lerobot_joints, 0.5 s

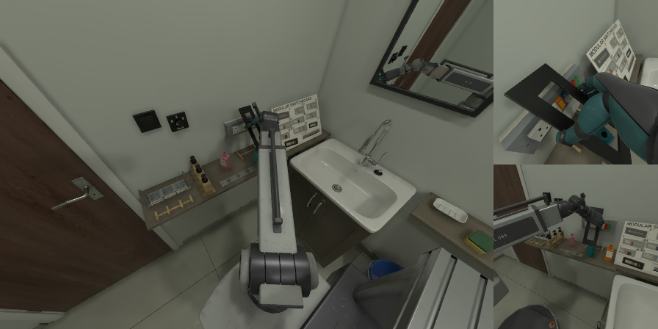R joints 40 101 58 11 -49 56, 629 -399 261, 72 24 -65, 19 -97 -14, 90, tips 16 -4 123, 21 101 120, 4 100 123, -12 100 120, -28 96 101. Torso joints 649. Base. Camera 17 120 770, 55 -43 -72, -62 -79 0
{"j1.pos": 40.0, "j2.pos": 101.4, "j3.pos": 57.5, "j4.pos": 11.0, "j5.pos": -49.4, "j6.pos": 56.1, "grip.pos": 97, "thumb_x.pos": 16.3, "thumb_y.pos": -4.4, "thumb_z.pos": 123.0, "index_x.pos": 21.3, "index_y.pos": 101.2, "index_z.pos": 119.7, "middle_x.pos": 3.9, "middle_y.pos": 99.7, "middle_z.pos": 123.4, "ring_x.pos": -12.3, "ring_y.pos": 100.4, "ring_z.pos": 119.8, "little_x.pos": -28.2, "little_y.pos": 96.0, "little_z.pos": 101.4, "t1.pos": 648.8, "forward.pos": 0.0, "left.pos": 0.0, "turn_left.pos": 0.0}

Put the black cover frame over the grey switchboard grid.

{"j1.pos": 41.3, "j2.pos": 102.5, "j3.pos": 81.8, "j4.pos": 12.5, "j5.pos": -58.3, "j6.pos": 74.5, "grip.pos": 81, "thumb_x.pos": 17.3, "thumb_y.pos": 46.6, "thumb_z.pos": 116.0, "index_x.pos": 20.9, "index_y.pos": 72.5, "index_z.pos": 123.0, "middle_x.pos": 3.9, "middle_y.pos": 85.3, "middle_z.pos": 124.1, "ring_x.pos": -11.9, "ring_y.pos": 92.0, "ring_z.pos": 121.3, "little_x.pos": -28.1, "little_y.pos": 96.1, "little_z.pos": 101.8, "t1.pos": 648.8, "forward.pos": 0.1, "left.pos": 0.0, "turn_left.pos": 0.0}
